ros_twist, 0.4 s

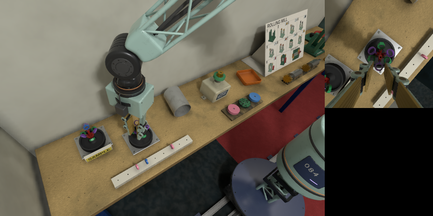R 720 -498 105, 0 2 -100, -49 87 1, 31. Camera 865 -146 718, -38 -50 -78, -84 54 5

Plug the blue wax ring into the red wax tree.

twist: {linear: {x: 0.002, y: 0.000, z: 0.015}, angular: {x: 0.00, y: 0.00, z: 0.00}}
gripper: {position: 0.033}
